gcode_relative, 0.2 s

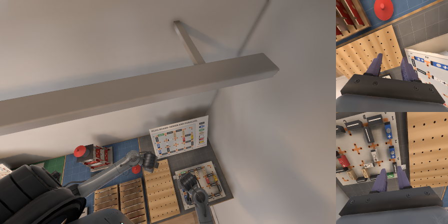R 268 -53 108, 1 0 -100, -73 68 0, 30. L 240 171 131, 0 0 -100, 96 26 0, 52. Base. Camera 216 36 1021, 42 26 -87, 54 -84 0

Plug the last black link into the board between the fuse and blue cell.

T1 G91 G1 X-10.7 Y-33.8 Z22.0
